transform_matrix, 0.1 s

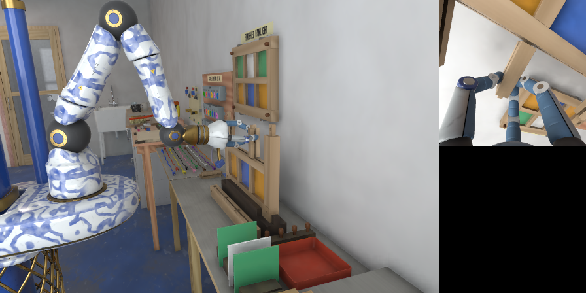R 587 -44 1080, 99 7 -12, -6 100 5, 10, tips 0 -24 145, 5 5 146, -5 6 146. Base. Camera 231 -914 1263, 27 94 -22, 96 -29 -4
matrix: -0.124 -0.061 0.990 0.587 0.045 0.997 0.067 -0.044 -0.991 0.053 -0.121 1.080; gripper: 0.010; thumb: 0.000 -0.024 0.145; index: 0.005 0.005 0.146; middle: -0.005 0.006 0.146
base: 0.000 0.000 0.000

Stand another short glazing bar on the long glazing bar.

matrix: -0.129 -0.061 0.990 0.587 0.046 0.997 0.067 -0.044 -0.991 0.054 -0.126 1.071; gripper: 0.030; thumb: 0.000 0.006 0.128; index: -0.027 -0.015 0.112; middle: 0.028 -0.016 0.112
